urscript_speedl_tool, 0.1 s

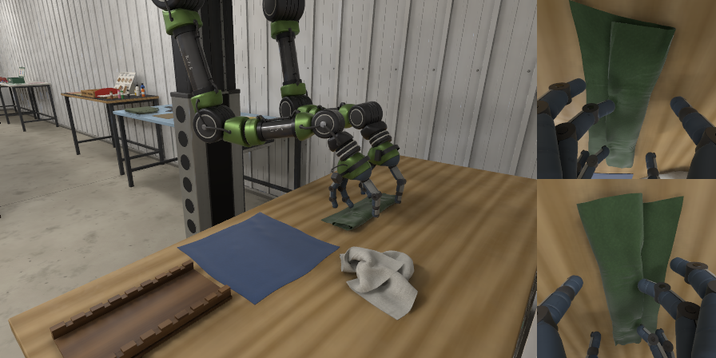R 230 380 834, 12 99 8, -73 3 69, 80, tips 0 -59 145, 12 56 147, -12 20 147. L 320 380 921, -7 99 -12, 73 -4 -68, 79, tips 0 59 145, 12 -53 148, -12 -20 147. Base. Camera 1279, 0 34 94, 100 1 0

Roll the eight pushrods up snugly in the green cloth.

speedl(in_tool([0.005, -0.003, -0.002, 0.00, 0.00, 0.00]), a=5) # right
rq_move(98) # right
set_thumb([0.000, 0.046, 0.000]) # right
set_index([0.000, -0.033, 0.000]) # right
set_middle([0.000, 0.000, 0.000]) # right
speedl(in_tool([0.006, 0.001, -0.003, 0.00, 0.00, 0.00]), a=5) # left
rq_move(100) # left
set_thumb([0.000, -0.045, 0.001]) # left
set_index([0.000, 0.031, -0.008]) # left
set_middle([0.000, 0.010, 0.005]) # left
set_base([0.000, 0.000, 0.00])
